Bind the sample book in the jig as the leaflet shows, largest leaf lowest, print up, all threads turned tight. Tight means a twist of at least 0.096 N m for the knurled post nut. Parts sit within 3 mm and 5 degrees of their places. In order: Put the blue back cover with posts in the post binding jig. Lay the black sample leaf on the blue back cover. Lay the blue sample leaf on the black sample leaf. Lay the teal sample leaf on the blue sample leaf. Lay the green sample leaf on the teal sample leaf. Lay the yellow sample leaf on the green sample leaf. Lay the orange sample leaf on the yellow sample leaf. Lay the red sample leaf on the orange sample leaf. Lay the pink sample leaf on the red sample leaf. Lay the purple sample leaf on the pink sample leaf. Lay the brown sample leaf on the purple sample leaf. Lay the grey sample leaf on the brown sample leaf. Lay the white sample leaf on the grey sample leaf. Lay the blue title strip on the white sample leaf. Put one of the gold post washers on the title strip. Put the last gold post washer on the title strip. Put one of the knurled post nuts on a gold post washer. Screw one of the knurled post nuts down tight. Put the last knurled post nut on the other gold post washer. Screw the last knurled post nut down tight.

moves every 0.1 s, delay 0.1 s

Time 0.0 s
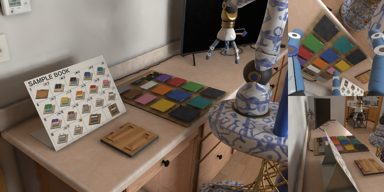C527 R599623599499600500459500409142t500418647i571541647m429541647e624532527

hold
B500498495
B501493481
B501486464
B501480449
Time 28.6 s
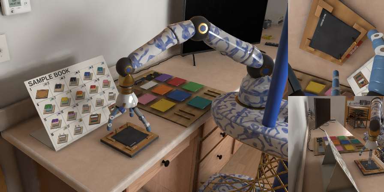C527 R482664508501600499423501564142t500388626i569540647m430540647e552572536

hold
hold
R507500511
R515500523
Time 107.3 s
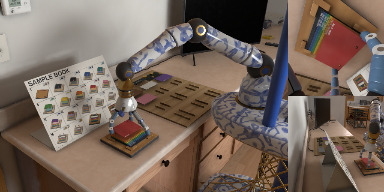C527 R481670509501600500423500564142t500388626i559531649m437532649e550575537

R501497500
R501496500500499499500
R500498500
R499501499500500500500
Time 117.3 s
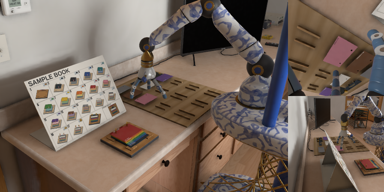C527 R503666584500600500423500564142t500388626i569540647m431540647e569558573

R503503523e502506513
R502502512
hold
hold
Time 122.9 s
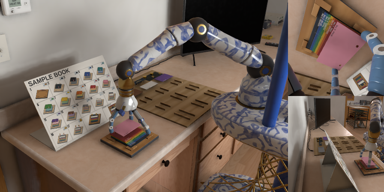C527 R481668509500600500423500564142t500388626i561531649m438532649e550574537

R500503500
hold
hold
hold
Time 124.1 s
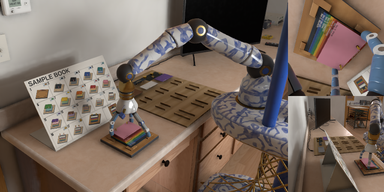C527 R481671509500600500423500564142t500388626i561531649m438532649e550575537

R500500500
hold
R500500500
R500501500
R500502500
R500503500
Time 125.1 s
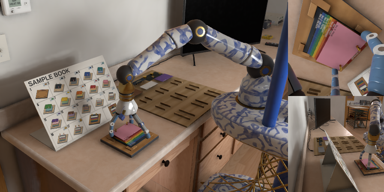C527 R481673509500600500424500565142t500388626i561531649m438532649e549576537

Ri501501501m499501501
Ri499499502m501499502
Ri497498503m504498503
Ri497498503m504498503
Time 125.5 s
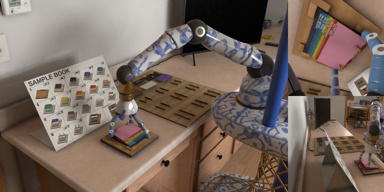C527 R481673509500600500424500565142t500388626i562532650m436533650e549576537

Ri499500502m501500502
Ri504505499m496504499
hold
Ri509506496m493504496
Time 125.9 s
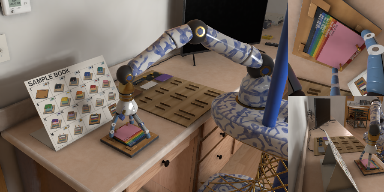C527 R481673509500600500424500565142t500388626i564533651m435534651e549576537

Ri506504497m496504497
Ri503503497
Ri500502499m499503499
Ri500502499m500502499
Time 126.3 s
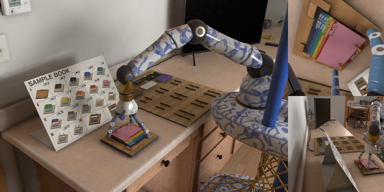C527 R481673509500600500424500565142t500388626i570538648m431538648e549576537

R500499500
R500496500
R500492500
R500487500
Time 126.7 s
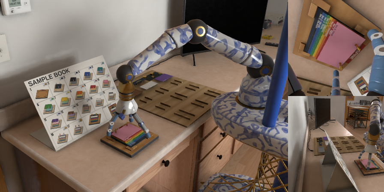C527 R481672509500600500424500565142t500388626i570540647m431540647e549576537

R501482500500499500500
R503482499
R504485498
R502491498
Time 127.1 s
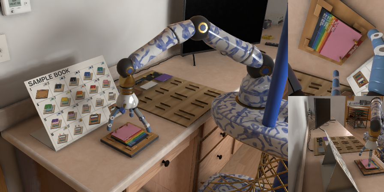C527 R482664509500600500423500564142t500388626i570540647m431540647e552572537

R501497499
hold
hold
R504500512
R509501526e506489519
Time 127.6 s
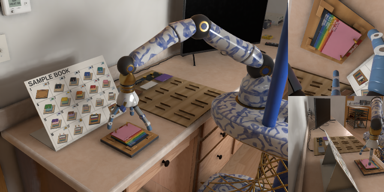C527 R482664509500600500423500564142t500388626i570540647m431540647e553570538

R513500539
R515500546
R516501551
R517501551
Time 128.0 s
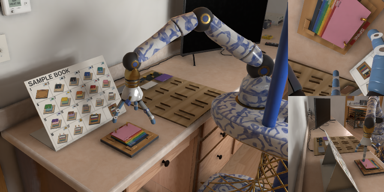C527 R487664524500600500423500564142t500388626i570540647m431540647e556565547

R517501552
R517500552
R516501552
R516501551
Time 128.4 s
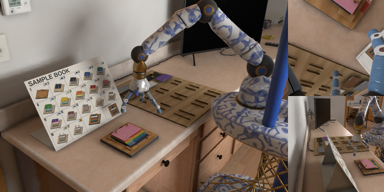C527 R495664546499600500423500564142t500388626i570540647m431540647e563559558

R516501551
R517501552
R517501551
R517501552
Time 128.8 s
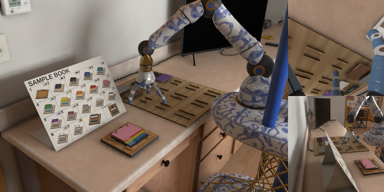C527 R503665571500600500423500564142t500388626i570540647m431540647e570556570

R517501552e512501525
R517501551e512502525
R516501550e511503523
R516501551
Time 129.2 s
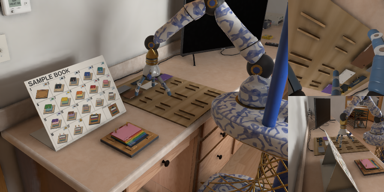C527 R509666591500600500423500564142t500388626i570540647m431540647e574556578

R517501552
R517501551
R516501551
R516501552
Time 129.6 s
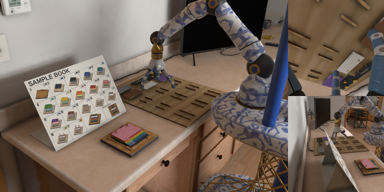C527 R517666613500600500423500564142t500388626i570540647m431540647e579558588

R516502551
R517501551
R517501552501501500500
R517502551
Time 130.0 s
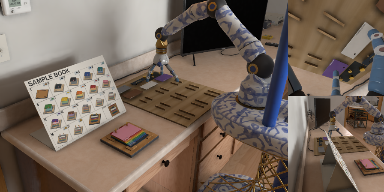C527 R525667639500600500423500564142t500388626i570540647m431540647e584566600

R515502548
R513501542
R511501533
R508501524
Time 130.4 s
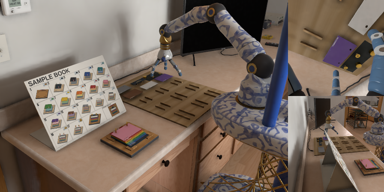C527 R531667658500600500424500565142t500388626i570540647m431540647e586574607

R504500512
hold
hold
hold
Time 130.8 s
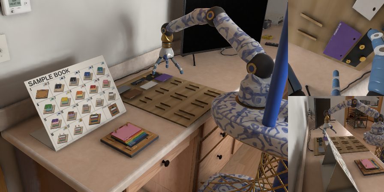C527 R533667663500600500424500565142t500388626i570540647m431540647e586576608

R500510500
R500519500
R500521500
R500517500
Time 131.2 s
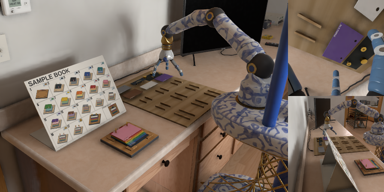C527 R533672663500600500424500565142t500388626i570540647m431540647e586578609

R500513500
R500508500
R500503500
R500501500
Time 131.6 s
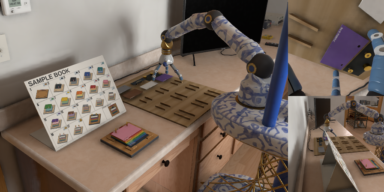C527 R533678663500600500424500565142t500388626i570540647m431540647e585581610

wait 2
Ri498500499m502499499
Ri490495503m512493503
Ri488493503m513493503
Ri487493503m513492503
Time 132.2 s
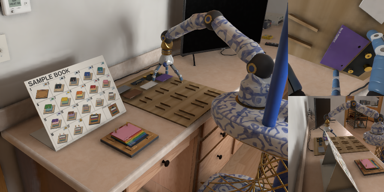C527 R533678663500600500424500565142t500388626i567539647m434538647e585581610

Ri487493502m513493502
Ri483493502m517493502
Ri479494503
Ri479496503
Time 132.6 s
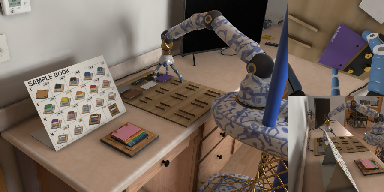C527 R533678663500600500424500565142t500388626i562532649m439531649e585581610

Rm517497502
Ri481498502
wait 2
R500494500
R500487500
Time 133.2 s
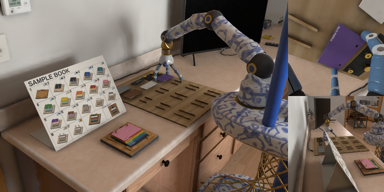C527 R533677663500600500424500565142t500388626i561531649m438530649e585580610

R500481500
R500478500e505492498
R500477500
R500479500
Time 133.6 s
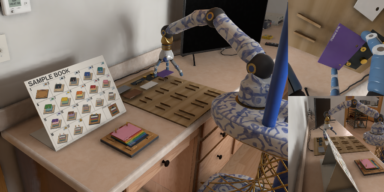C527 R533668663500600501424499565142t500388626i561531649m438530649e587576609

R500487499
hold
hold
hold
hold
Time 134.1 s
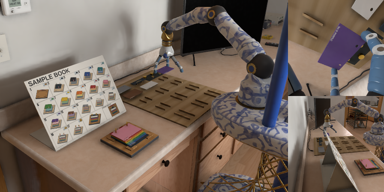C527 R533665663500600500424500565142t500388626i561531649m438530649e587575608

R496500487
R491500473
R487499460
R484498452
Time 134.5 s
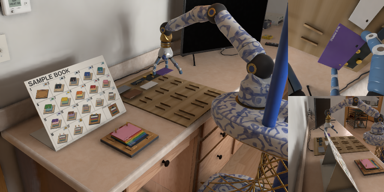C527 R530665655500600501424499565142t500388626i561531649m438530649e586572606

R483498448
R483499447500499500500
R483499447
R483498447
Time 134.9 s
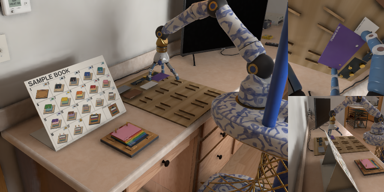C527 R523665632500600501423499564142t500388626i561531649m438530649e583563596

R482499446
R482499447499500501500e492492481
R483499448e492493482
R483499447e490494480
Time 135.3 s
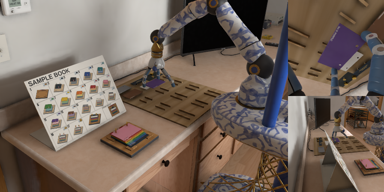C527 R515664609499600501423498564142t500388626i561531649m438530649e579557586

R482499446
R483499448
R483499448
R483499447500500500500
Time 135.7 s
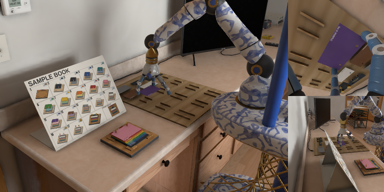C527 R507664586499600501423498564142t500388626i561531649m438530649e574555576

R483499447
R483499447
R483499447
R482499447500500501500
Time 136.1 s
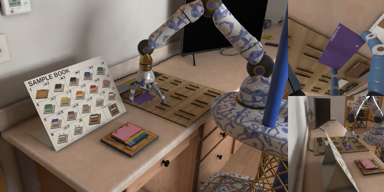C527 R499664563499600501423499564142t500388626i561531649m438530649e568556566

R482499447
R483499447
R483499447500499501500e486512478
R483500447
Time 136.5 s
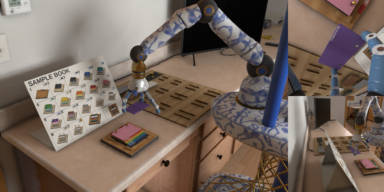C527 R490663536499600502423498564142t500388626i561531649m438530649e560561552

R483500448
R483502448
R485504456
R489506467
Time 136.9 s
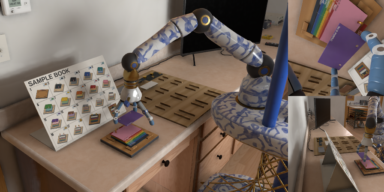C527 R484664517499600502423498564142t500388626i561531649m438530649e555567543

R494507481
R497508490
R499506496
R500505499
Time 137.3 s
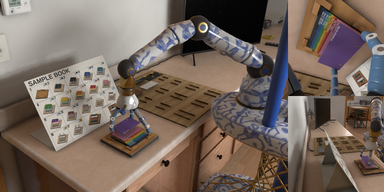C527 R481667509498600502423498564142t500388626i561531649m438530649e551573537

R500504500500500501500
R500503501
R500503501
R500503501
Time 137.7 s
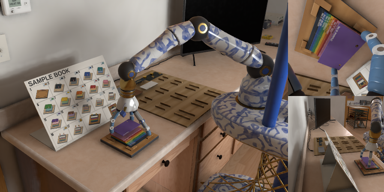C527 R481669509498600502423497564142t500388626i561531649m438530649e551573537

hold
hold
hold
R500502500
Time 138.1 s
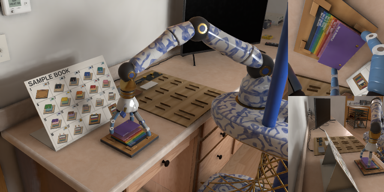C527 R481670509498600502423497564142t500388626i561532649m438530649e551573537

R499503500
R499503500
R500503500
R501503500
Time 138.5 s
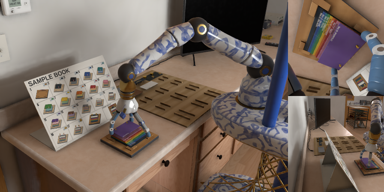C527 R481671509498600502423497564142t500388626i561532649m438530649e550574537

R500504500
hold
hold
hold
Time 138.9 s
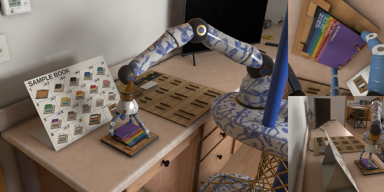C527 R481672509498600502423497564142t500388626i561532649m438530649e550575537

Ri503501501m497501501
Ri500500502m500500502
Ri498499502m502499502
Ri500500502m501500502
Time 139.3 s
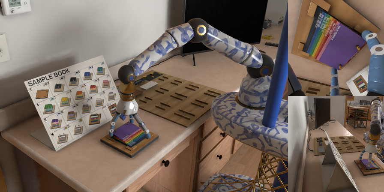C527 R481672509498600502423497564142t500388626i563533650m436531650e550575537

Ri502502500m499501501
Ri506505498m495503499
Ri508505497m492505497
Ri506505497m495506497
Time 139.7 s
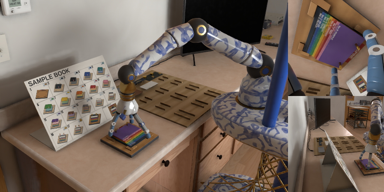C527 R481672509498600502423497564142t500388626i566535650m434533650e550575537

Ri502503498m498506498
Ri502503498m500504498
Ri500502499
hold
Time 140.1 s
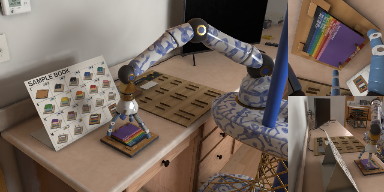C527 R481672509498600502423497564142t500388626i571540648m431539648e550575537

R501499500
R500494500499500499500i499500499m500501500
R500488500
R502481499499500499500
R505478497499500498500
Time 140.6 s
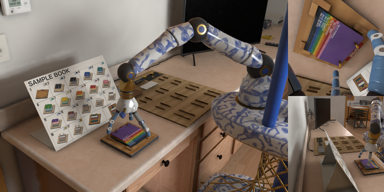C527 R481670509498600501423498564142t500388626i569540647m430540647e551574537

R503485497
R501495499
hold
hold
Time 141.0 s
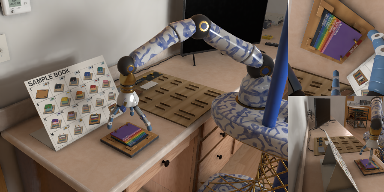C527 R482663508500600500423500564142t500388626i569540647m430540647e552571537

R504500512
R509500526
R513499539
R515499546
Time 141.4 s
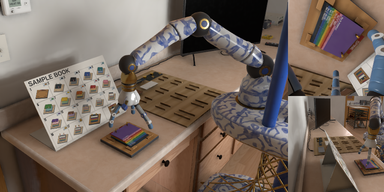C527 R484664514500600500423500564142t500388626i569540647m430540647e554569540

R516499550
R517500552500501499500
R518500552e514488529
R517500551
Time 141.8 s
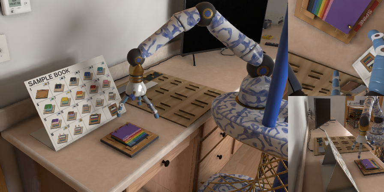C527 R491664535500600500423500564142t500388626i569540647m430540647e560561552

R515499551
R513500551
R508501552
R504502552
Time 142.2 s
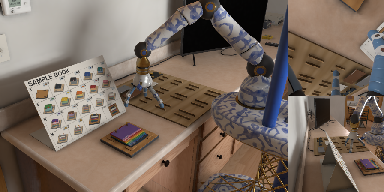C527 R498664557500600500424500564142t500388626i569540646m430540647e566557563

R498503553
R492504553
R486505552
R482505549
